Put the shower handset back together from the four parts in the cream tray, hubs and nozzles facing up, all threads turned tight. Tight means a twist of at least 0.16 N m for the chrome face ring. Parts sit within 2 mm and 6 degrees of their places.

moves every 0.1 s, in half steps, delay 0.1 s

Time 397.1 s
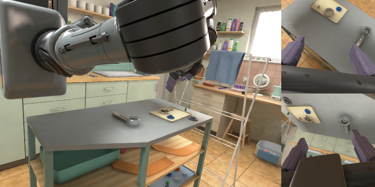C513 R538527414494577563427540444094e505494307 L459512556571567479470502405094e348498544

hold
B500501498
B500505493
B500510486
B501515478
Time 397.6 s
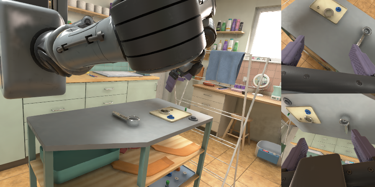C513 R537527413495577563427540445094e504494307 L461512556571567478469502405094e349498545

B501520471
B501525464
B501530458
B502534452
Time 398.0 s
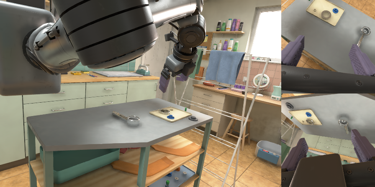C513 R531527408501577563422540453094e489494305 L468512557569567472460502408094e355498556

B502537447
B503540441
B503544436
B503547432
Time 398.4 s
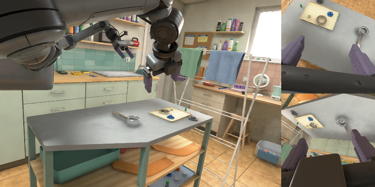C513 R518527399512577562415540467094e461494305 L482512557563567460445502417094e370498575

B504550428
B505552425
B505554422
B504555420
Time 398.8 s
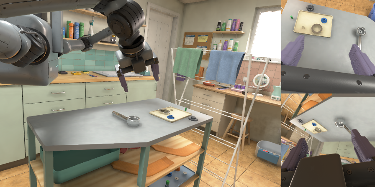C513 R500527392526577558409540487094e424494313 L501512554552567447427502431094e394498596

B505556418
B505557418
B505557418
B505556418
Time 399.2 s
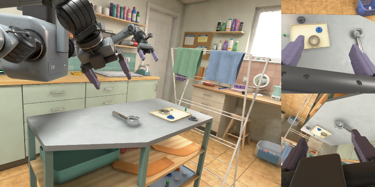C513 R478527389540577550409540510094e385493331 L519512545537567436413502452094e427498612

B505556419
B505555421
B504553424
B504550427
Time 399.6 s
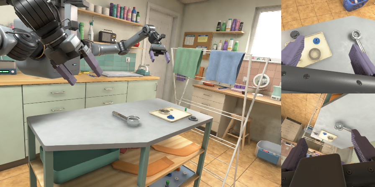C513 R457527391551577538414540532094e352493358 L535512533520567429403502475094e462498620

B504548430
B503545434
B503542439
B502539444
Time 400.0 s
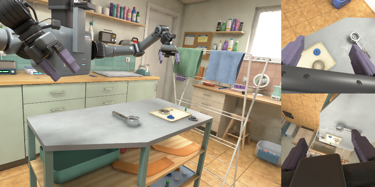C513 R439527397558577527423540549094e329494388 L546512519505567426400502496094e494498620

B502535449
B502531455
B501526462
B501522468
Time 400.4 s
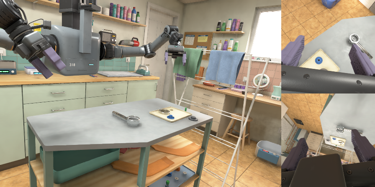C513 R428527403561577518431540560094e317494412 L551512508494567426401502511094e517498615

B501517475
B500512482
B500507490
hold
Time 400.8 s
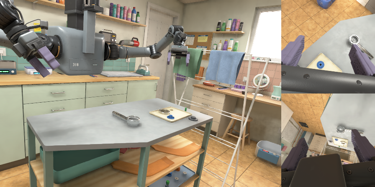C513 R423527407562577514436540565094e313494425 L553512502488567427402502518094e528498611

hold
hold
hold
hold
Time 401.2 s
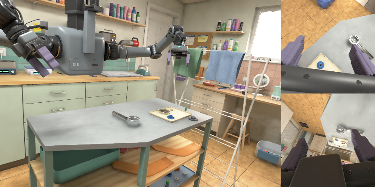C513 R423527407562577513436540565094e312494426 L553512502488567427402502518094e528498611

L509518511503488503460
L520538525507474505460
L531558537509460508460
L540570545512450511500
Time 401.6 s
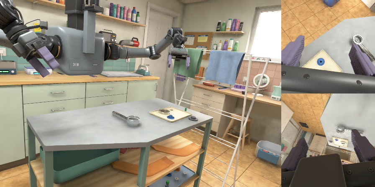C513 R423527407562577513436540565094e313494426 L557518506496569428400499504094e527500614

L542578551513446513500
L542578554515446511460
L542580556515446511472
L542580556515444511500
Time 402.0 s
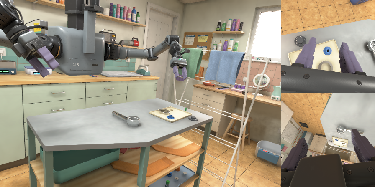C513 R423527407562577513436540565094e313494426 L566535517518577438407492463042e524504622

L542580556515444511500
L540578555513446510500
L539578556513444510500
L537580557513444513500
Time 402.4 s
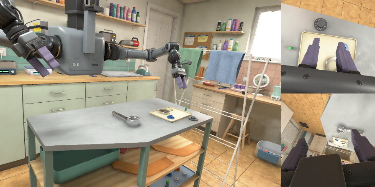C513 R423527407562577513436540565094e313494426 L575553530533584458432490427036e523507625

L537578557513446513500
L537578557515446511500e515506472
L536576556515446511500
L533570553513448510500
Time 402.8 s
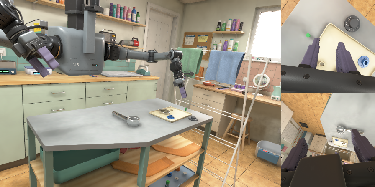C513 R423527407562577513436540565094e313494426 L583570543537591482469494405036e525509621

L523556541511460507500
L514540530508472506500
L507520515
hold
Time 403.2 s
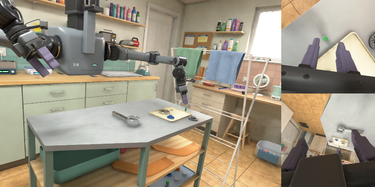C513 R423527407562577513436540565094e313494426 L588582551534594498496500400036e527512615

L500500500502500499500
hold
hold
L503502500500492500500e503490495
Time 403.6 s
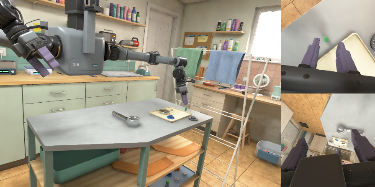C513 R423527407562577513436540565094e313494426 L588582551535594499496500400036e528512614

L504506502500486500500e505486488
L506510501500478500500
L506514501498472501500e509494477
L507516502500470500500e510492474
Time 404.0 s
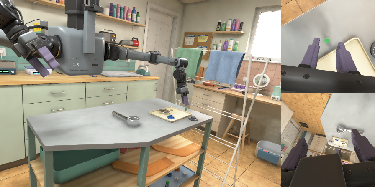C513 R423527407562577513436540565094e313494426 L589584551534594503509500400036e529510612

L508514504500470500500e511486473
L504516502500470500500e510488471
L504512502500472500500e510488471
L504514502500480500500e506494479
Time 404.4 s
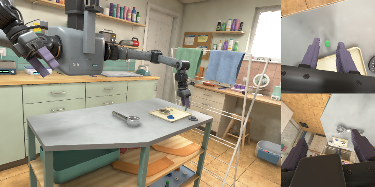C513 R423527407562577513436540565094e313494426 L590587552533594511532500405036e531508606

L503516500500488500500e506498485
L501522502
L502520499
L498514501
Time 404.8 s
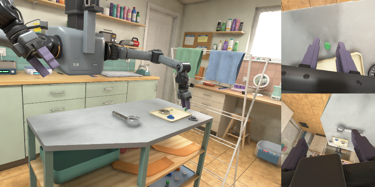C513 R423527407562577513436540565094e313494426 L591591552532594514539500408036e532507602

hold
hold
hold
L502500499500500500464
hold
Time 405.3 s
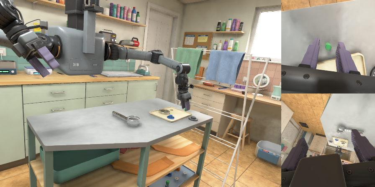C513 R423527407562577513436540565094e313494426 L591592552532594513539500408036e532508602

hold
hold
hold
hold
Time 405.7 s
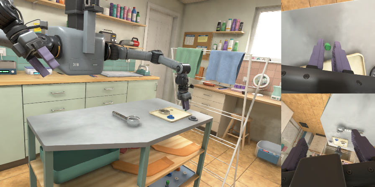C513 R423527407562577513436540565094e313494426 L591592552532594513539500408013e532508602

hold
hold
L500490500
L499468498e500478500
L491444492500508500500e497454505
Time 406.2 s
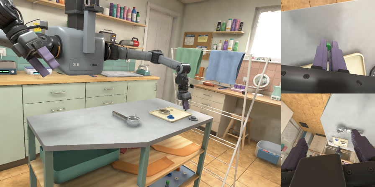C513 R423527407562577513436540565094e313494426 L591591552532594513539500408010e532508602

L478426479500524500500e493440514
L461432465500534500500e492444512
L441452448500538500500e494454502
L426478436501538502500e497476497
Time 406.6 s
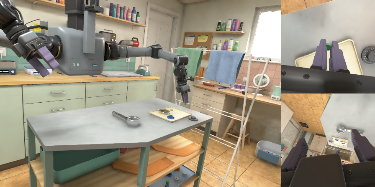C513 R423527407562577513436540565094e313494426 L586577547534594508524499403011e530496605

L423492432501536502500e501486489
L421498430500536500500e501476479
L421500430500534500500e503478472
L423500432500534500500e504488468
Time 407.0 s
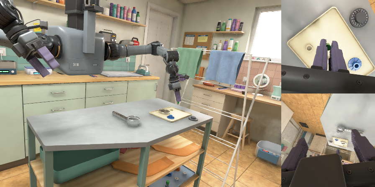C513 R423527407562577513436540565094e313494426 L569574532535594499496500400010e530491602

L421502430498534501500e505490465
L421500430498534501500e504488461
L420500431500536500500
L420500431501536502500
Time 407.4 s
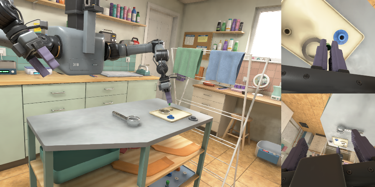C513 R423527407562577513436540565094e313494426 L552574517534594490470500405010e531488594

L420500431501534502500
L420500431498534501500
L420500431498534501500e497488443
L420500431500534500500e494486437
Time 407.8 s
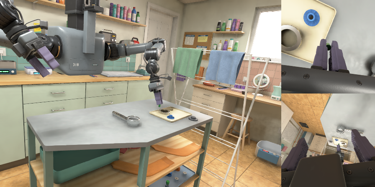C513 R423527407562577513436540565094e313494426 L534574502530594481446500416010e532487582

L420500431500536500500e491492432
L420500431500536500500e489494434
L419500434500534500500e485494432
L422504435498534501500
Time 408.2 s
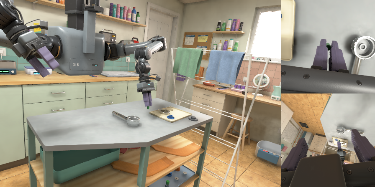C513 R423527407562577513436540565094e313494426 L516574487524594474425501434010e530484566

L425512438498534501500e486516439
L439518449500528500500e490522451
L459526466500522500500
L479524484500514500500
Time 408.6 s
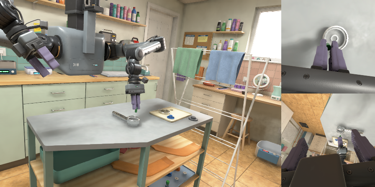C513 R423527407562577513436540565094e313494426 L500577473517594469411501454010e526487553

L493512495500506500500
hold
hold
hold
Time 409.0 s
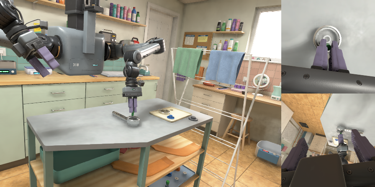C513 R423527407562577513436540565094e313494426 L498580471514594468408501460010e526489550

L502502499
L502506496
L503508495
L503510495
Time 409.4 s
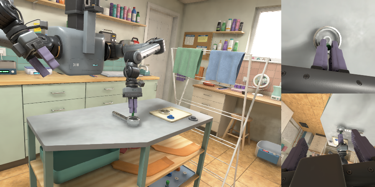C513 R423527407562577513436540565094e313494426 L498581470514594469409500460010e526489550

L503510495
L503508495
L503508495
L503510495
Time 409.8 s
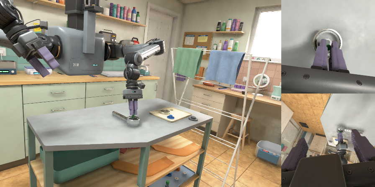C513 R423527407562577513436540565094e313494426 L499582469514594468409501460010e526491549

L503510495
L502510499
L500510500
L500512500
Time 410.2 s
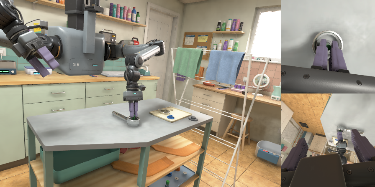C513 R423527407562577513436540565094e313494426 L499585469514594468409500460010e526492548

L500512500
L500510500
L500510500
L500508500
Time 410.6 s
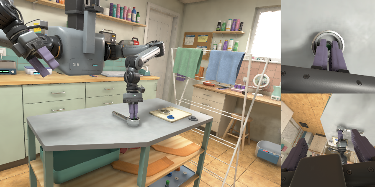C513 R423527407562577513436540565094e313494426 L499587469514594468409501460010e526494548

hold
hold
hold
L500500500500500500510
L500500500500500500507
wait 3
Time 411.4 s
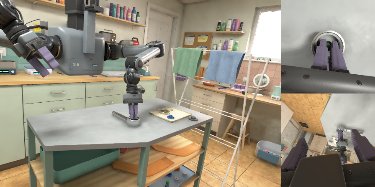C513 R423527407562577513436540565094e313494426 L499588469514594468409501460010e526494548

hold
L500490500
L500468500
L513450510500494500500
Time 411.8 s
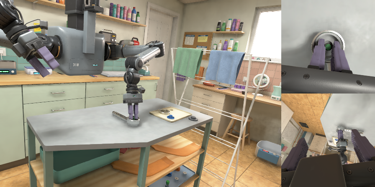C513 R423527407562577513436540565094e313494426 L499587469514594468409500460017e526494548

L537444526500486500500
L560454541500480500527
L575476552501478502500e519482570
L585494559501478502500
